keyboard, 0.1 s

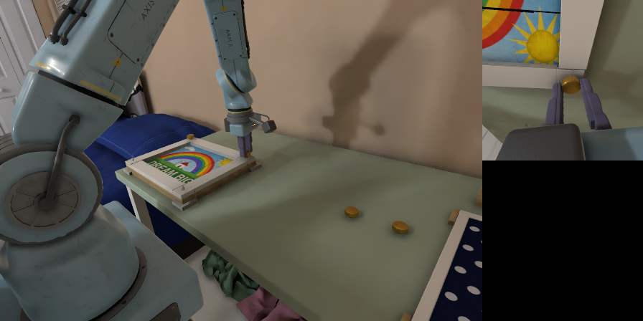R -20 286 666, 0 100 0, 49 0 87, 23. Base. Camera 341, -4 42 91, 100 10 0

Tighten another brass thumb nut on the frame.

> a1 w3 e12 x5
